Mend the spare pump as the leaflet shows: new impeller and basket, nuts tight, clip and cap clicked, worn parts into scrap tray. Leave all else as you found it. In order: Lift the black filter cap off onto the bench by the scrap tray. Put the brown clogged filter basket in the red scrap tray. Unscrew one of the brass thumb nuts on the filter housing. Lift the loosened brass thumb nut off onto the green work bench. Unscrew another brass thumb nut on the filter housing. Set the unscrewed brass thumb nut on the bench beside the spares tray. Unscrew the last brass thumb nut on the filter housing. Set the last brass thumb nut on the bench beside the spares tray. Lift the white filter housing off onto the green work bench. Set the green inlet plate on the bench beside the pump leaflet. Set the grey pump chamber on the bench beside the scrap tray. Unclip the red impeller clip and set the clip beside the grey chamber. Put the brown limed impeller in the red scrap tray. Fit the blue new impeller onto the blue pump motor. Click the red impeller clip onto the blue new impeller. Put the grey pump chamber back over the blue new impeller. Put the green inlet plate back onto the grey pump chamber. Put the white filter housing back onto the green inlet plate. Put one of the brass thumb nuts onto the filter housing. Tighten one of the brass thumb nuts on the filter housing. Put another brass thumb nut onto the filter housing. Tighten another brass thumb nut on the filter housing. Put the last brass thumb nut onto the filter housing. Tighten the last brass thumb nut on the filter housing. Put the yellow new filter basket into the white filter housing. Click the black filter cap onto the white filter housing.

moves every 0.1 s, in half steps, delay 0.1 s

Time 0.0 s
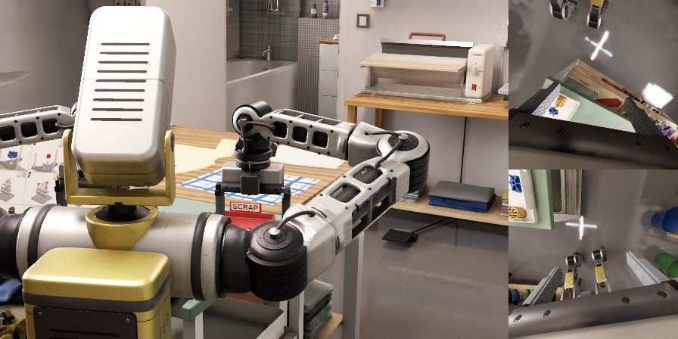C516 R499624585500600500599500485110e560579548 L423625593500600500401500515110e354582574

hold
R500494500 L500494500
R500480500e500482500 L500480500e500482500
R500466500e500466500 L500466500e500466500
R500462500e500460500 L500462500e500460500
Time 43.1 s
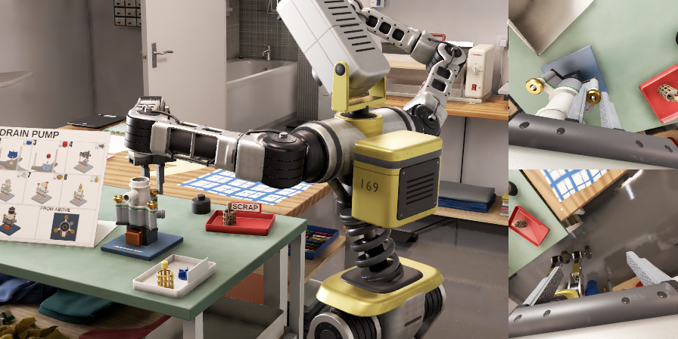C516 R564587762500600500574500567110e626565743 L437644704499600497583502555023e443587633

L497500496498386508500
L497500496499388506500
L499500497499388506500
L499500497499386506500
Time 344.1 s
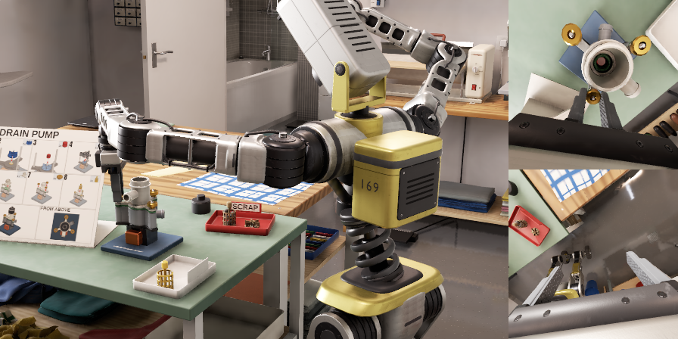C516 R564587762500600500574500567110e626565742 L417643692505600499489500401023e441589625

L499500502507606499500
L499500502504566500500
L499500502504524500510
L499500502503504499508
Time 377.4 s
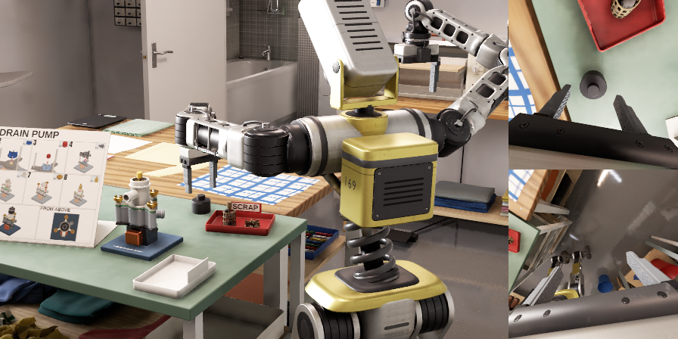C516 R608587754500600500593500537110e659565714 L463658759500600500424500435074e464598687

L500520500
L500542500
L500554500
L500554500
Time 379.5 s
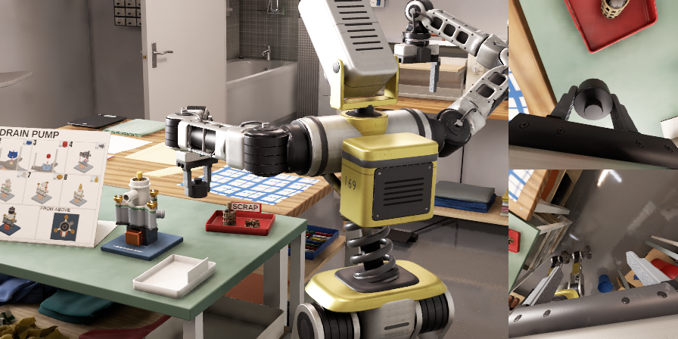C516 R608588754500600500593500537110e659565714 L461660755500600501424500435054e458598683

L466436428
L466434428
L465434427e456464431
L465434427
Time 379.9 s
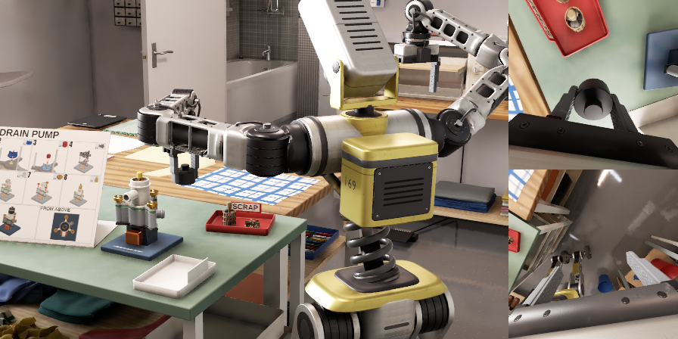C516 R608587754500600500593500537110e659565714 L452643738500600501424500435054e445591668

L465434427
L465436427
L465436427
L465438427
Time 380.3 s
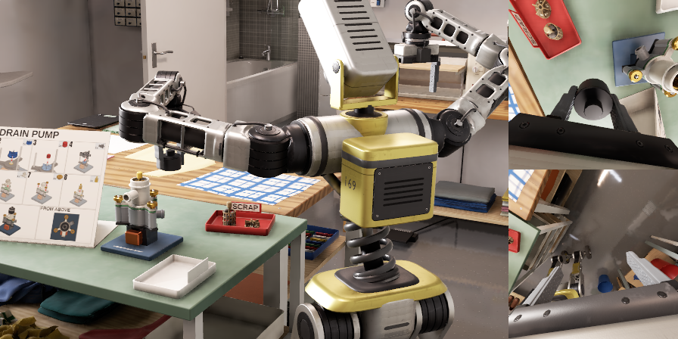C516 R608587754500600500593500537110e659565714 L445629722500600501424500435054e437585653

L461452421
L458468413
L456476412
L460482418
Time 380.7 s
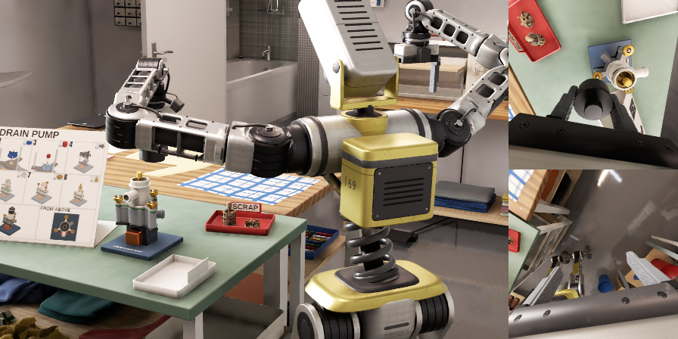C516 R608587754500600500593500537110e659565714 L436620704500600501424500435054e433584637

L470498438
L480514459
L490514479
L498506495
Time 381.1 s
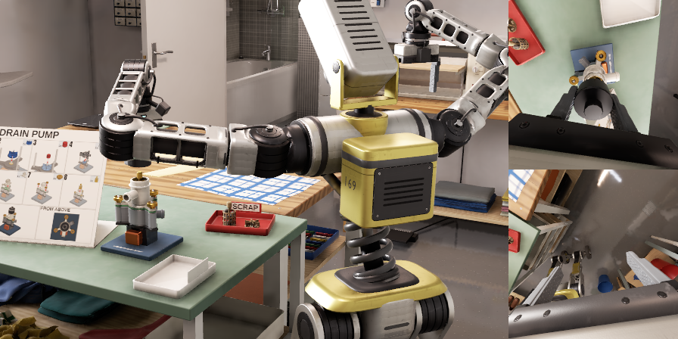C516 R608587754500600500593500537110e659565714 L430620692500600500424500435054e432587624

hold
hold
L499518502
L499534502
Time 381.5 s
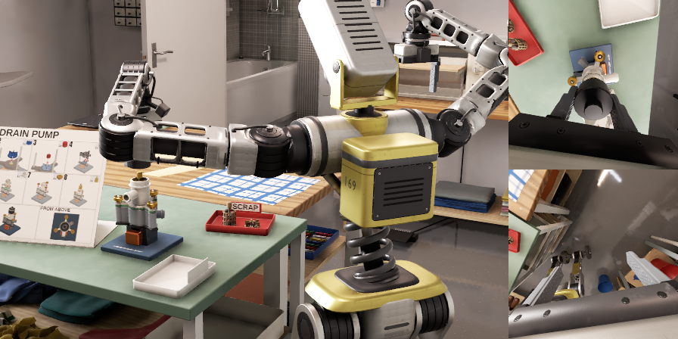C516 R608587754500600500593500537110e659565714 L430621692500600500424500435054e432587623

L500536500
L500528500
L500522500
L500518500
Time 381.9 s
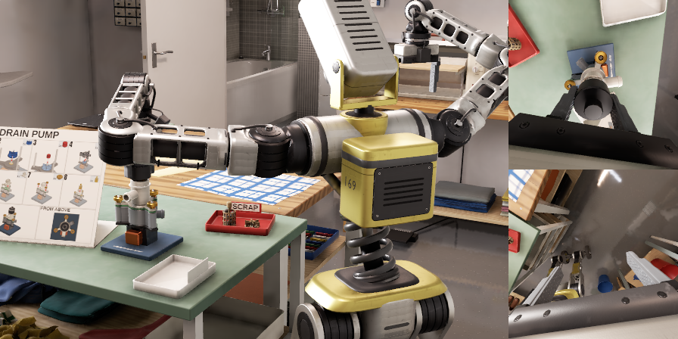C516 R608587754500600500593500537110e659565714 L430628692500600500424500435054e432589622

L500516500
L500520500
L500522500
hold
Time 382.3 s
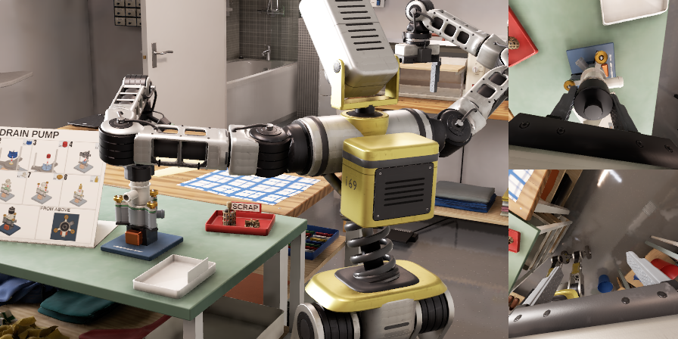C516 R609587753500600500593500537110e659565714 L430629692499600500424499435054e432589622

hold
L500514500
L500508500
L500502500
L498496499
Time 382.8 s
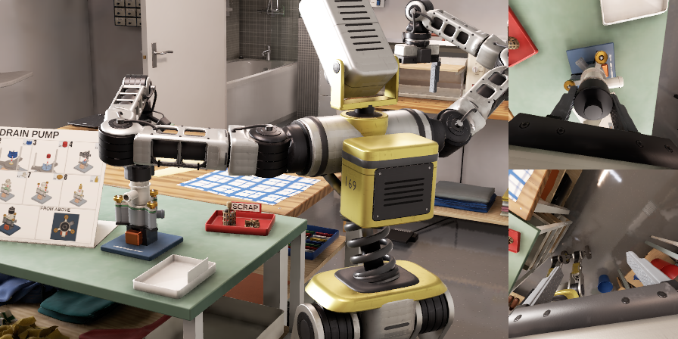C516 R608588754500600500593500537110e659565714 L430629692499600500424499435054e432589622

L498492499
hold
L499496502
L499498502
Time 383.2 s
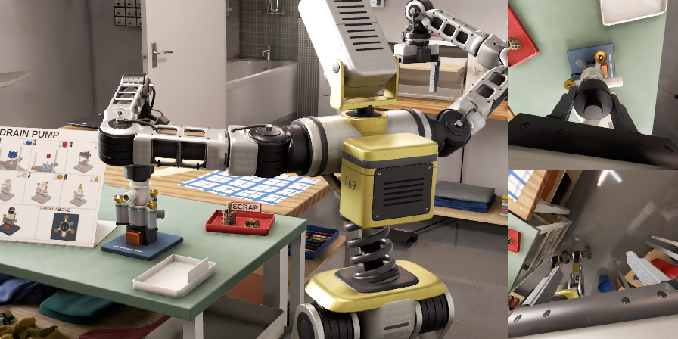C516 R608587754500600500593500537110e659565714 L430628692500600500424500435054e432589622

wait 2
L500502500
L500504500
L500506500
L500508500
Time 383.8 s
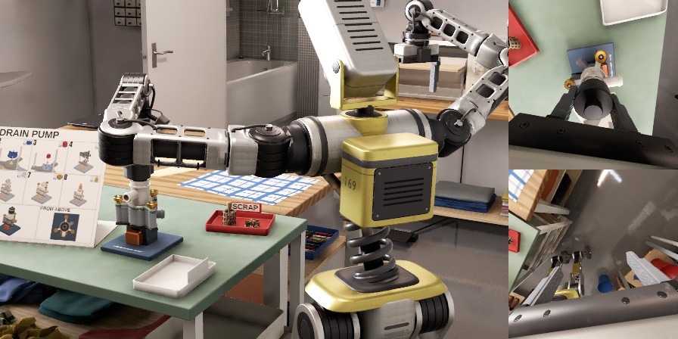C516 R608587754500600500593500537110e659565714 L430628692500600500424500435054e432589622

L500510500
L501510498
L501516498
L501520498
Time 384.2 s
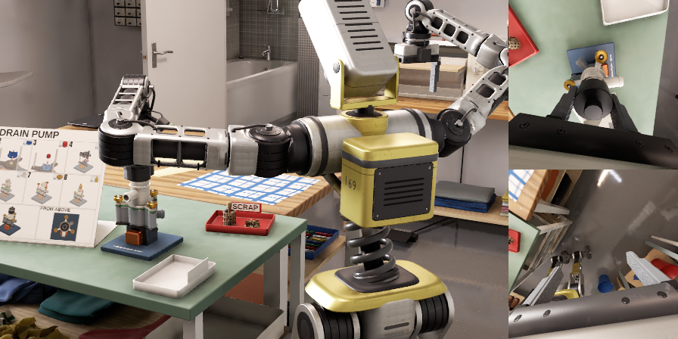C516 R608587754500600500593500537110e659565714 L430629692500600500424500435054e432590622

L501522498
hold
hold
L501512498
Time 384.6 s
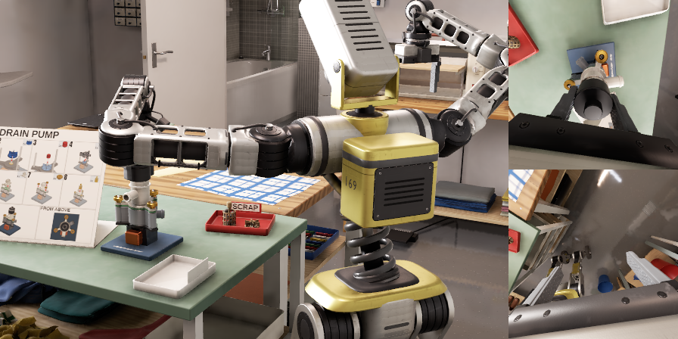C516 R609588753500600500593500537110e659565714 L430629692500600501424500435054e432590622

L501506498
L501504498
hold
L502504496
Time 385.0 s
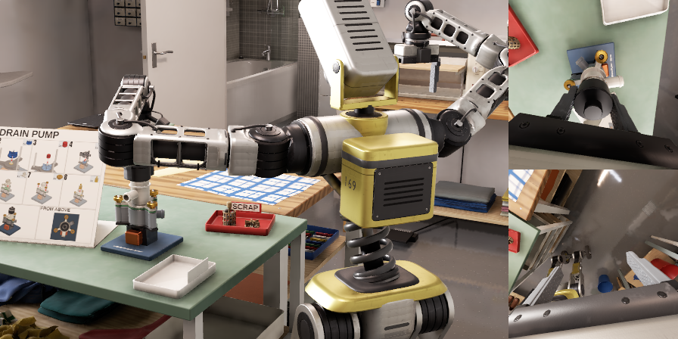C516 R608588754500600500593500537110e659565714 L430629692500600500424500435054e432590622

hold
hold
hold
hold
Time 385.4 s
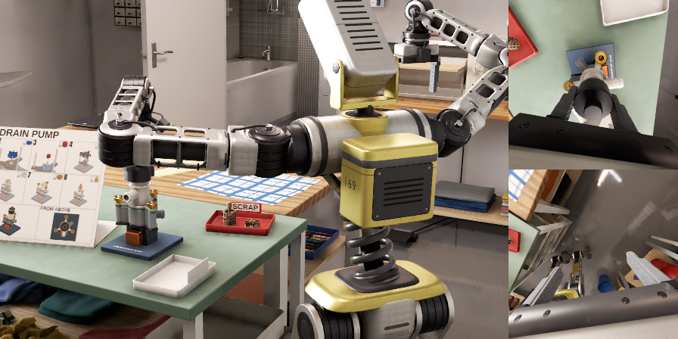C516 R608587754500600500593500537110e659565714 L430629692500600500424500435054e432590621

L500508500e501494498
L500516500
L500516500
L501514498
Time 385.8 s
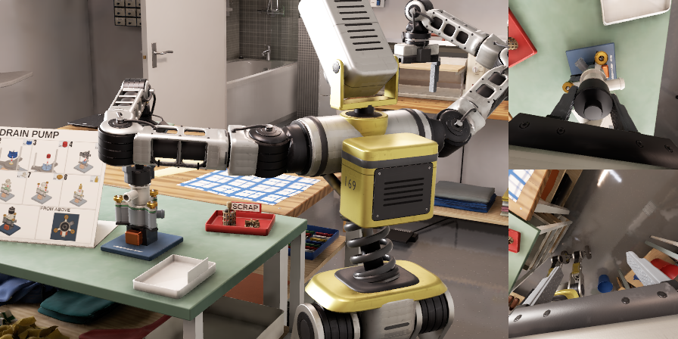C516 R608587754500600500593500537110e659565714 L430631692500600500424500435054e432589621

L500516500
L500520500
L500522500
L501520498
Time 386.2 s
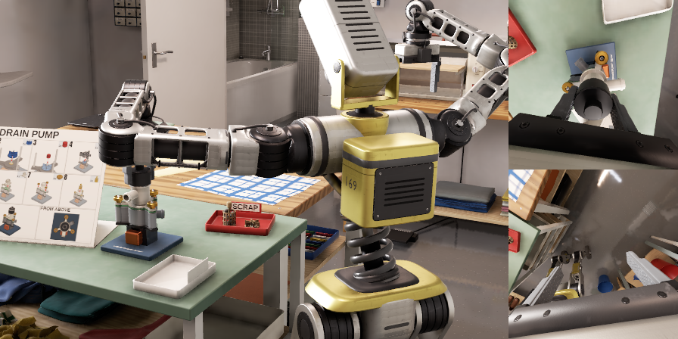C516 R609587753500600500593500537110e659565714 L430632692499600501424500435054e432589620

L501514498
L500506500
L500500500
L500494500
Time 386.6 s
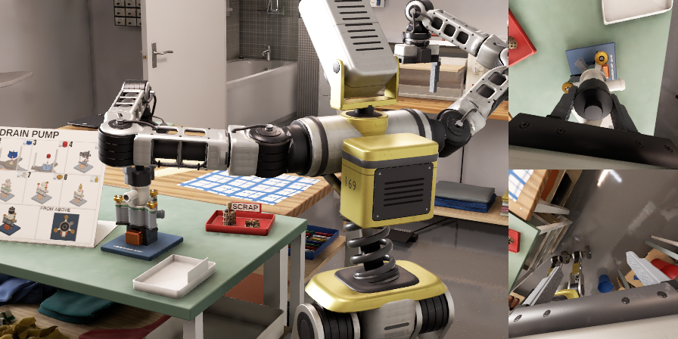C516 R608588754500600500593500537110e659565714 L430632692499600501424500435054e432590620

L500492500
hold
hold
L500492500498500499516
hold
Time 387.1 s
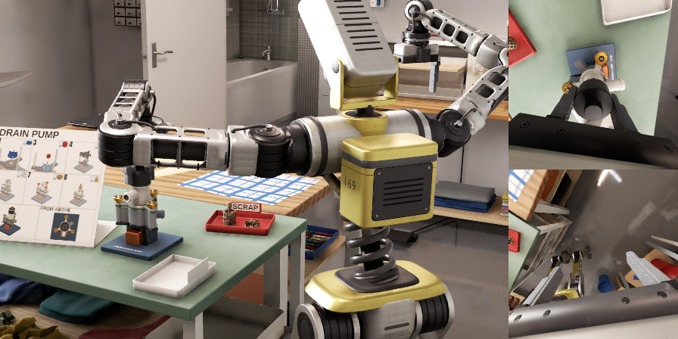C516 R608587754500600500593500537110e659565714 L430632692500600500424500435054e432590621

hold
hold
hold
hold
L500480500
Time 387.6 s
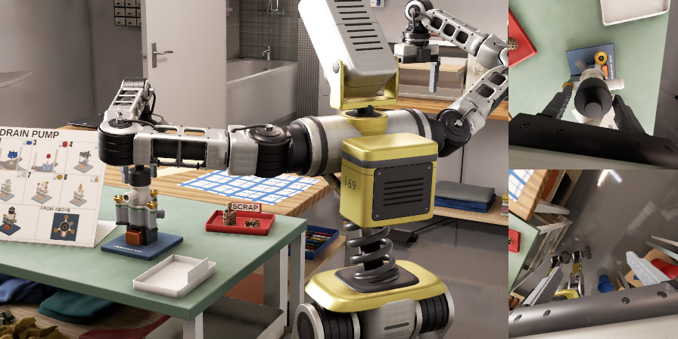C516 R608587754500600500593500537110e659565714 L430630692500600500424500435070e432589621

L500458500
L500440500
L503432499
L512438488
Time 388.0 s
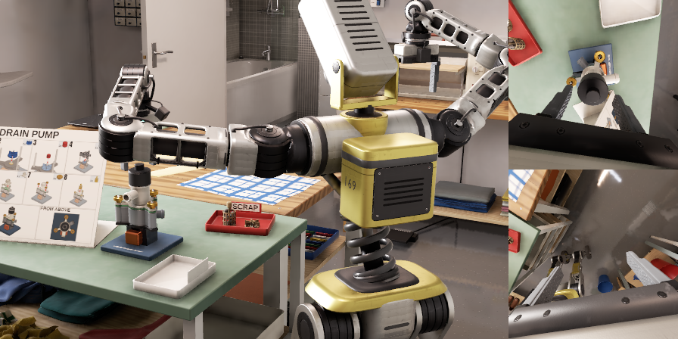C516 R608587754500600500593500537110e659565714 L430620692500600500424500435070e432587623

L525446477
L539450466
L547450459e504482473
L551454456e508468466
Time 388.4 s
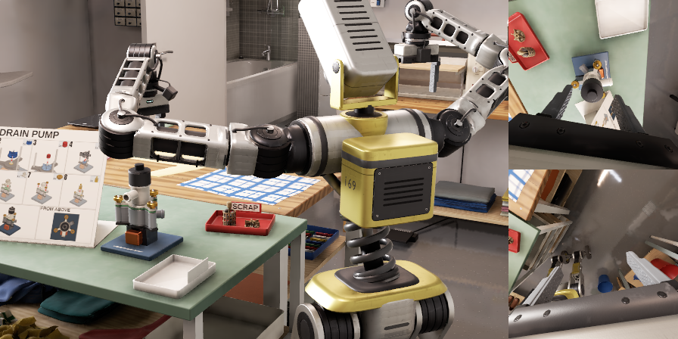C516 R608587754500600500593500537110e659565714 L437608686500600500424500435070e432585622

L550462458e509470464
L538488468e506486470
L524512478
L512516488
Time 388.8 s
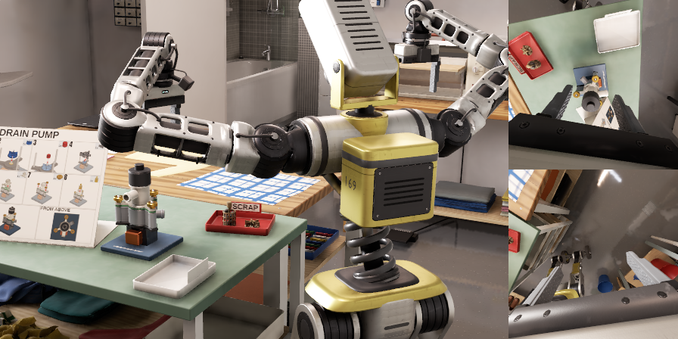C516 R608587754500600500593500537110e659565714 L446603678500600500424500435070e434580615

hold
hold
hold
hold
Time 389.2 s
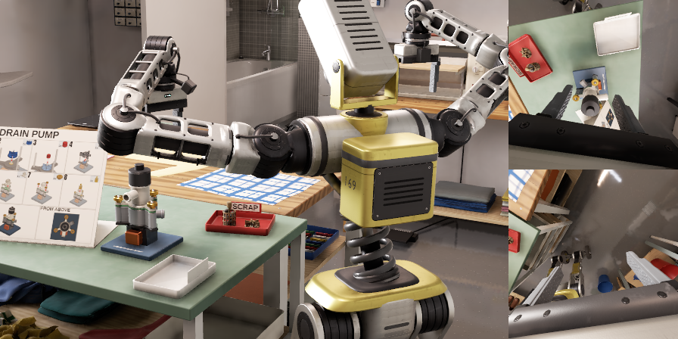C516 R608587754500600500593500537110e659565714 L447604677500600500424500435070e434581613

hold
hold
hold
hold
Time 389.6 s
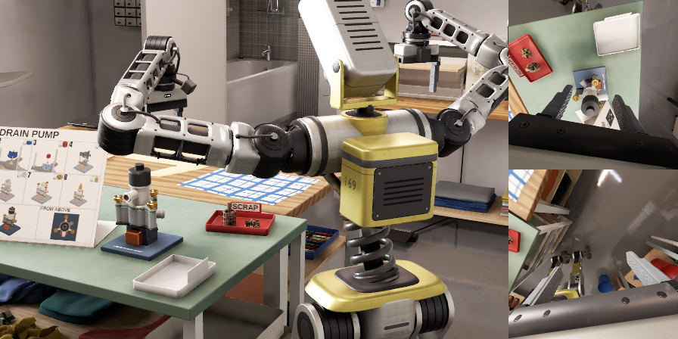C516 R608587754500600500593500537110e659565714 L447604677500600499424500435070e434581614

hold
